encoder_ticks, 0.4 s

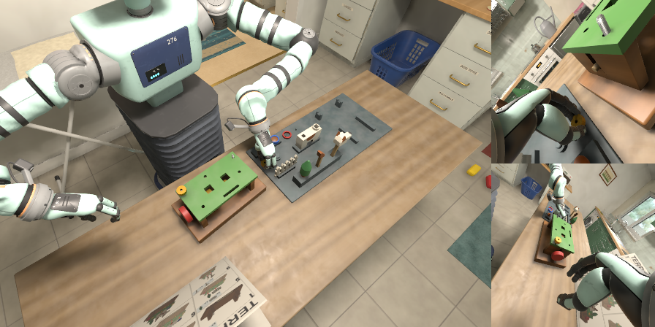R joints 7 88 19 110 138 -88 -4, 407 -378 187, 0 1 -100, 61 79 1, 32, tips 13 17 105, 20 62 105, 5 62 106. L joints 75 46 -74 117 66 -93 109, 481 56 24, 1 0 -100, -98 18 -1, 16, tips 13 -26 103, 20 -54 105, 5 -54 105. Torso joints 230. Base. Camera 767 -285 699, -40 37 -84, 69 73 -1
2123,3049,2262,3304,3622,1045,2003,32,13,17,105,20,62,105,5,62,106,2899,2567,1204,3375,2796,988,3291,16,13,-26,103,20,-54,105,5,-54,105,230,0,0,2048

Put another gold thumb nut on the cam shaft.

2137,3056,2246,3316,3614,1061,2016,32,12,16,104,21,62,106,5,62,106,2908,2571,1210,3379,2811,981,3292,1,16,-49,94,18,-41,101,5,-41,99,230,0,0,2048
